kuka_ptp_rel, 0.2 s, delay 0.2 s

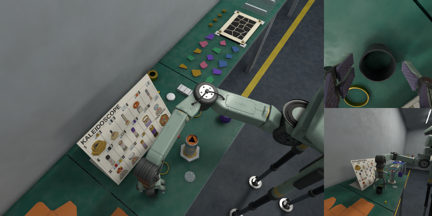R joints -15 102 -95 83 -77 86 145, 550 485 48, 0 0 -100, 75 66 0, 80. Torso joints 618. Base. Camera 346 628 1088, 34 -40 -85, -79 -61 -3

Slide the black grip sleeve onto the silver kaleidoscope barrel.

GRIP(51.7)
